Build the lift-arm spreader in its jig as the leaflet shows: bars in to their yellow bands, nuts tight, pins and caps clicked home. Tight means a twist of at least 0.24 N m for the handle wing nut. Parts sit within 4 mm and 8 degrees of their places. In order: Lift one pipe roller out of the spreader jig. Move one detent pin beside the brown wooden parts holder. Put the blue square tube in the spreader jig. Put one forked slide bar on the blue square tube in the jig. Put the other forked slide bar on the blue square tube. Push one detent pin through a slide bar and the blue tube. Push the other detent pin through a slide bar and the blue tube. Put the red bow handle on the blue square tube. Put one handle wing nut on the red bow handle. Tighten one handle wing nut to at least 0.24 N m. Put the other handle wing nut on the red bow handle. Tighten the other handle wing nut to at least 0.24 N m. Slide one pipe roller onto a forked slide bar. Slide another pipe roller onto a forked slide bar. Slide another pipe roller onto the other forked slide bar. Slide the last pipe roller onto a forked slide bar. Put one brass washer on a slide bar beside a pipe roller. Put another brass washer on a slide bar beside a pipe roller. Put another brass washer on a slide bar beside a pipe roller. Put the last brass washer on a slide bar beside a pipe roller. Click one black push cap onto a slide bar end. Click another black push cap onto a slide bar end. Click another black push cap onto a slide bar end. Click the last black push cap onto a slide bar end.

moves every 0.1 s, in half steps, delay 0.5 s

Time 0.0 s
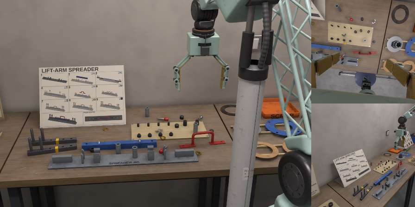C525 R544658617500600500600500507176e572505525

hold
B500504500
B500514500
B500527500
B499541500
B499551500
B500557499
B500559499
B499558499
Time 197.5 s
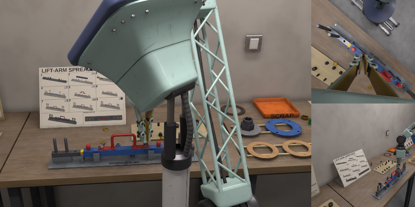C525 R486695582500600500420500440012e518529503

R502500501506432510500
R502500501507430508500
R500500500506422505500
R500502500508418502500
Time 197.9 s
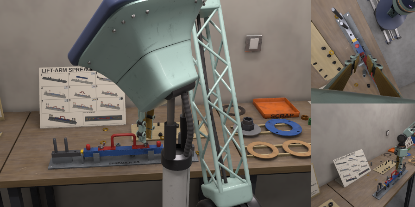C525 R486694582494600500453497412032e520528502

R500500500511416501500
R500500500511416501500
R500500500511416501500
R500500500509416500500
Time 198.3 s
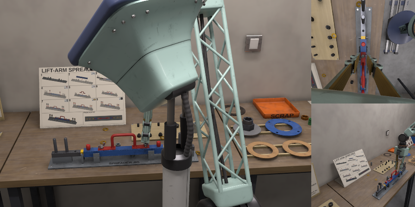C525 R486694582489599500502500400032e523527502

R501498498509416500500
R500500500511416501500
R500500500510416503500
R500500500511416501500
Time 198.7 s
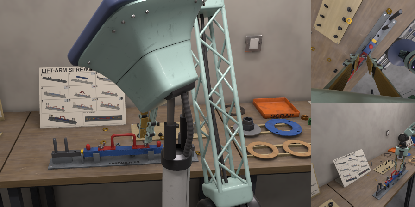C525 R486694582488599499559507420032e523527502

R500502500509416500500
R500500500509416500500
R501500503511416501500
R500500500510416503500
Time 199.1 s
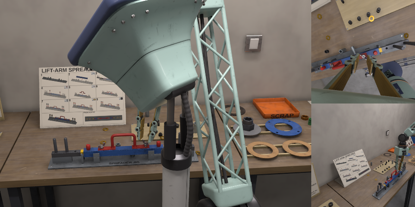C525 R486694582488599499595511470032e523527502

R501500498511416501500
R500500500511416501500
R498498499511416501500
R500500500509418500500
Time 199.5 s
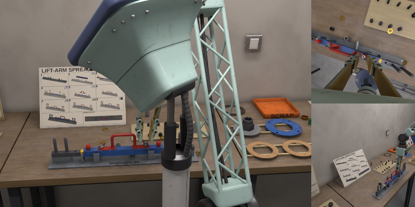C525 R486694582488599499594511532032e523528502

R500502500509418500500
R500500500511416501500
R500500500510416503500
R500500500510416503500
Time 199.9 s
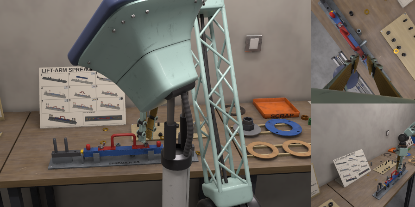C525 R486694582488599499557508582032e523527502

R502500501511416501500
R500500500511416501500
R500500500511416501500
R500500500509418500500
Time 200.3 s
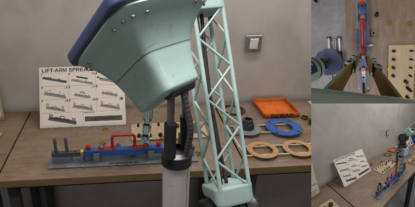C525 R486694582488599499499501600032e523528502

R500500500509416500500
R500500500511416501500
R500500500510416503500
R500506500508434502500
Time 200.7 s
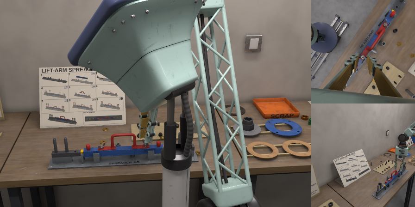C525 R486694582488599499441494580032e523528502

R500522500504468500500
R500526500
R500514500
hold
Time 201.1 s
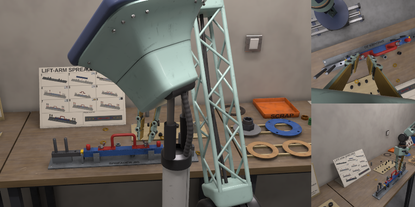C525 R486694582488599499405489531032e523528502

hold
R498500499500518491476
R496500500499536484500
R494500499499546479500
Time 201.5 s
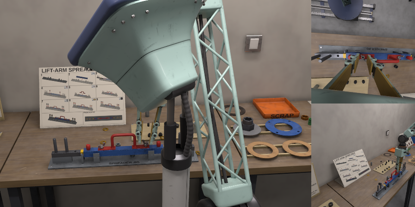C525 R486697582488599499401488501032e522529504

R497500501498558486500
R497500501499574493500
R502500501499582497500
R500500500500584500497
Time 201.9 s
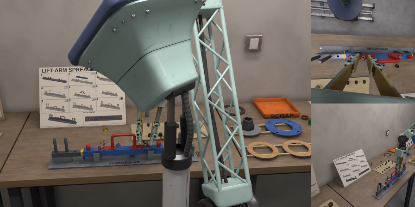C525 R486697582490599499401490506032e521529504

R500500500500584500500
R500500500500584500500
R500500500500582500500
R500500500500582500500
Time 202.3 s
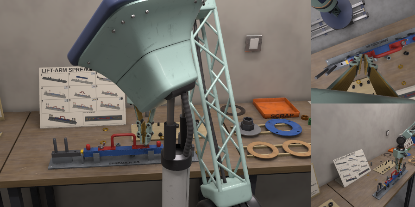C525 R486697582500600500412500547007e517530504

R500500500500584500500
R500500500500584500500
R500500500500584500500
R500500500500582500500
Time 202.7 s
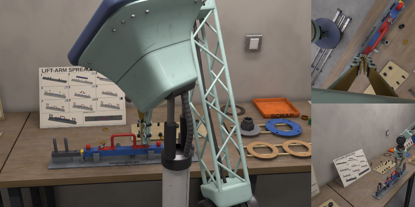C525 R486698582500600500455500589003e517530505

R500498500500582500500
R500498500500582500500
R500498500500582500500
R500498500500584500500
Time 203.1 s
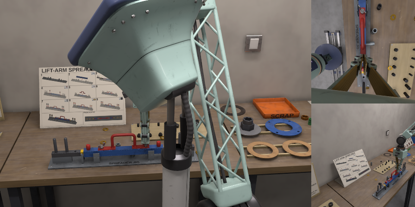C525 R486698582500600500515500599003e517530505

R500498500500584500500
R500498500500584500500
R500498500500582500500
R500498500500582500500
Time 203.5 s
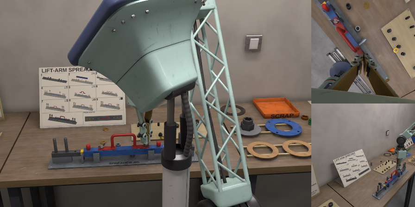C525 R486698582500600500569500573003e517529504

R500498500500584500500
R500498500500584500500
R500498500500582500500
R500498500500582500500
